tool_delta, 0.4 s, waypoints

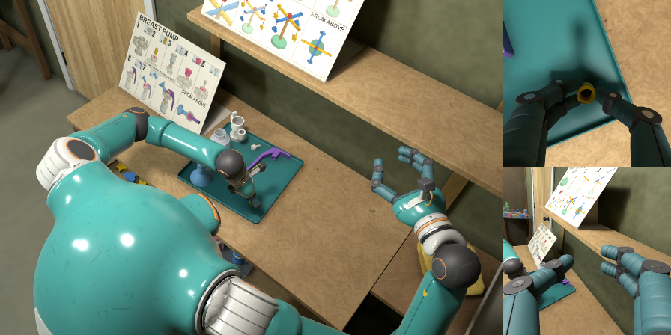R 311 671 547, -24 7 97, 93 -26 25, 32, tips 0 -25 145, 12 24 146, -12 24 146. L 67 1138 763, 30 94 18, 53 -1 -85, 12, tips 0 16 145, 12 -13 146, -12 -13 146. Base. Camera 1176, 5 79 61, 100 -6 0

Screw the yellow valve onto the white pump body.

R474469527512513551501t500500500i500501500m500501500 L518504453491491479488t500491497i500507498m500508497 B500500500
